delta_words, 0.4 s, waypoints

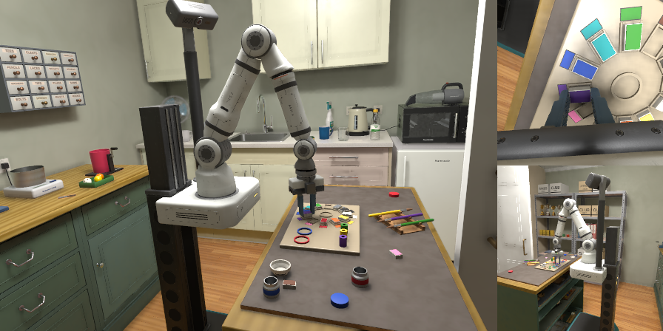R 174 434 1040, 0 100 1, 98 0 20, 30. Base. Camera 486, -2 24 97, 100 7 0

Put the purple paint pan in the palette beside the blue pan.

R down 7 tipnear 1 close 3
